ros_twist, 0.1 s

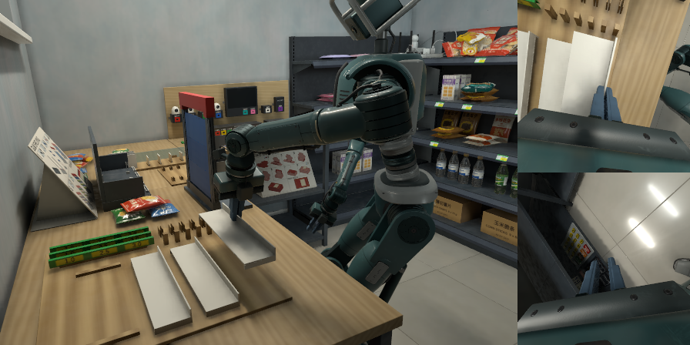R 260 -303 557, 52 -15 -84, -85 -15 -50, 17. L 380 398 915, 20 -24 -95, -77 -64 0, 2. Base. Camera 116 1210 1274, 23 -93 -28, -97 -23 -4

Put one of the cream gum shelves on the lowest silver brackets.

right_twist: {linear: {x: 0.000, y: 0.000, z: 0.000}, angular: {x: 0.00, y: 0.00, z: 0.00}}
right_gripper: {position: 0.017}
left_twist: {linear: {x: 0.000, y: 0.000, z: 0.000}, angular: {x: 0.00, y: 0.00, z: 0.00}}
left_gripper: {position: 0.000}
cmd_vel: {linear: {x: 0.028, y: -0.072}, angular: {z: 0.09}}
